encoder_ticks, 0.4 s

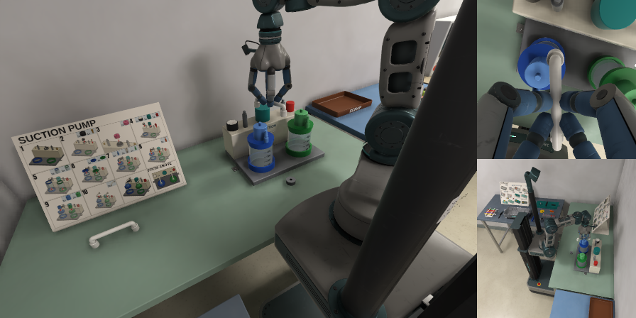R joints 60 -88 2 93 -6 85 152, 436 20 266, 0 1 -100, -48 -88 -1, 16, tips 0 -18 156, 17 0 157, 0 17 157, -17 0 157. Torso joints 585. Base. Camera -130 376 534, 75 -30 -59, -43 -90 -9
2733,1051,2075,3102,1979,3012,3779,16,0,-18,156,17,0,157,0,17,157,-17,0,157,585,0,0,2048

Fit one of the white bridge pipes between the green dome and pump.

2793,1184,2148,2993,1979,3052,3709,2,0,-4,149,-8,0,142,0,-7,143,8,0,142,584,0,0,2048
